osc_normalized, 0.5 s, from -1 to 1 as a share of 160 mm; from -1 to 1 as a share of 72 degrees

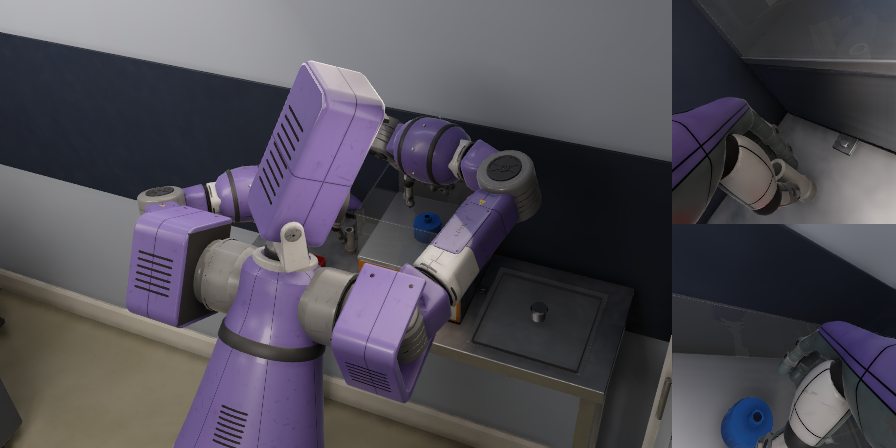R 563 -58 235, 0 0 -100, 82 -58 0, 66, tips 15 6 124, 24 87 125, 6 87 126, -10 41 65. L 575 140 49, 0 -1 -100, -88 48 -1, 12, tips 15 -33 124, 24 -59 125, 7 -60 125, -10 -40 62. Base. Camera -748 -568 1380, 66 37 -65, 43 -90 -7

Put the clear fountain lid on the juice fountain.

[-0.068, -0.395, 0.315, -0.003, 0.001, 0.461, -0.37, 0.000, 0.000, 0.000, 0.000, 0.000, 0.000, 0.000, 0.000, 0.000, 0.000, -0.001, 0.006, 0.000, 0.000, 0.000, 0.000, 0.000, 0.000, 1.00, 0.000, 0.000, 0.000, 0.000, 0.000, 0.000, 0.000, 0.000, 0.000, 0.000, -0.007, -0.015, 0.000, 0.000, 0.000]
